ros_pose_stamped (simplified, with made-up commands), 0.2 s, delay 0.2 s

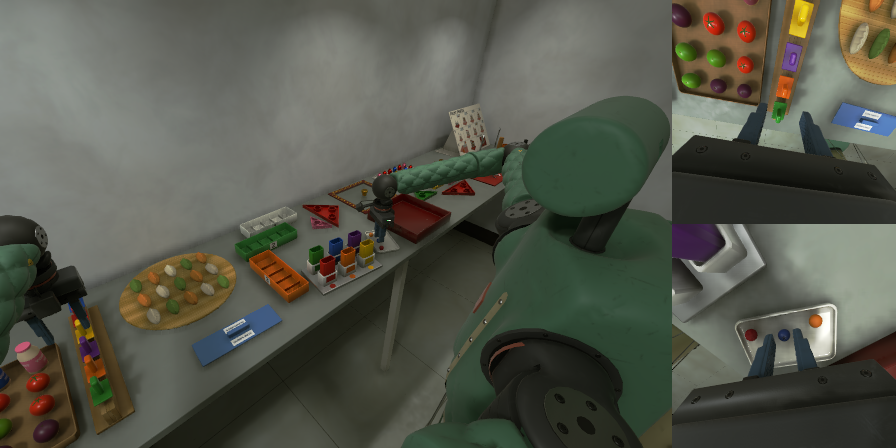R 503 -477 832, 0 0 -100, 71 -70 0, 26. L 869 351 1003, 0 0 -100, -37 -93 0, 46. Base. Camera 227 491 1515, 36 -76 -54, -90 -44 2
right_pose: {position: {x: 0.5032, y: -0.4766, z: 0.8322}, orientation: {x: -0.923, y: -0.384, z: 0.001, w: 0.001}}
right_gripper: {position: 0.0257}
left_pose: {position: {x: 0.8695, y: 0.3514, z: 1.0026}, orientation: {x: -0.982, y: 0.190, z: 0.000, w: 0.001}}
left_gripper: {position: 0.0463}
base: {forward: 0.0000, left: 0.0000, turn_left: 0.000}

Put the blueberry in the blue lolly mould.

right_pose: {position: {x: 0.5024, y: -0.4764, z: 0.8233}, orientation: {x: -0.923, y: -0.384, z: 0.000, w: 0.000}}
left_pose: {position: {x: 0.8693, y: 0.3513, z: 1.0027}, orientation: {x: -0.982, y: 0.190, z: 0.000, w: 0.001}}
base: {forward: 0.0001, left: 0.0000, turn_left: 0.000}
